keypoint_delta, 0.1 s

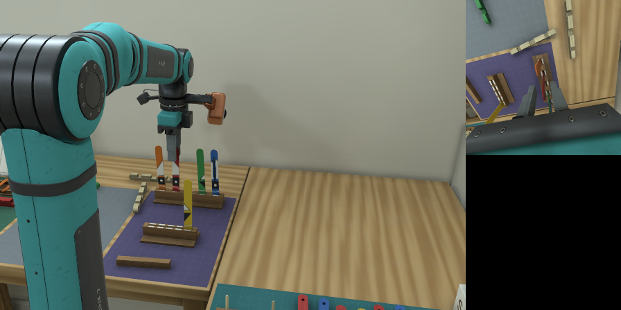R -146 457 1048, -3 100 0, 17 0 99, 28. Camera 594, 0 40 92, 100 -1 0

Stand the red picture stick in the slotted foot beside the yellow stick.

R500500500505500527496500472
